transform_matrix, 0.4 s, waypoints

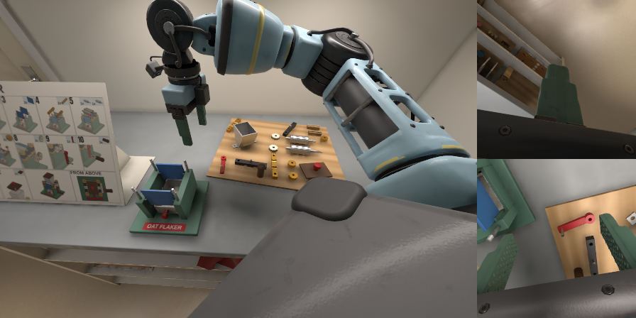R 527 -205 154, 0 1 -100, 58 -81 -1, 84. L 374 362 247, 0 0 -100, 26 97 0, 0. Base. Head -42 44. Camera 191 -55 387, 54 -48 -69, -67 -75 0
right matrix: 0.813 0.583 0.001 0.527 0.583 -0.813 0.010 -0.205 0.006 -0.007 -1.000 0.154; gripper: 0.084
left matrix: -0.966 0.259 -0.003 0.374 0.259 0.966 -0.002 0.362 0.002 -0.003 -1.000 0.247; gripper: 0.000
base: 0.000 0.000 0.000
head: -0.730 0.767

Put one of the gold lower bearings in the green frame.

right matrix: 0.891 0.454 0.007 0.591 0.454 -0.891 0.003 -0.327 0.008 0.000 -1.000 0.121; gripper: 0.110
left matrix: -0.966 0.259 -0.003 0.374 0.259 0.966 -0.002 0.362 0.002 -0.003 -1.000 0.248
